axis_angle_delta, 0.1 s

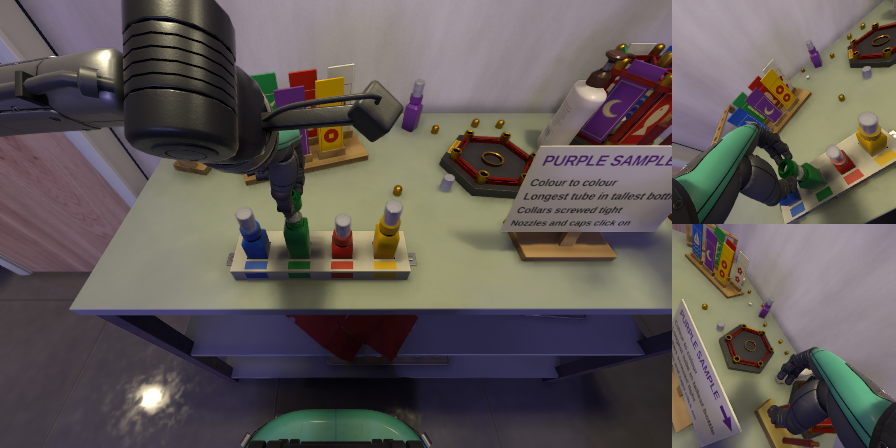R 539 -526 1049, -1 0 -100, 87 49 0, 38, tips 15 20 124, 23 73 125, 6 73 125, -10 40 66, -21 39 60. L 415 60 963, 1 0 -100, -100 1 -1, 21, tips 15 -28 124, 23 -64 125, 5 -64 125, -10 -43 56, -22 -42 51. Base. Head 0 40. Camera 170 0 1221, 62 0 -79, 0 -100 0

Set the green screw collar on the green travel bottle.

right position: 0.0 0.0 0.0; gripper: 3.8; thumb: 0.0 0.0 0.0; index: 0.0 0.0 0.0; middle: 0.0 0.0 0.0; ring: 0.0 0.0 0.0; little: 0.0 0.0 -0.1
left position: 0.0 0.0 -0.5; gripper: 0.6; thumb: 0.2 -2.2 -0.7; index: -0.2 1.2 -0.4; middle: 0.0 1.1 -0.4; ring: 0.0 0.0 0.0; little: 0.0 0.0 0.0
base: 0.0 0.0 0.0
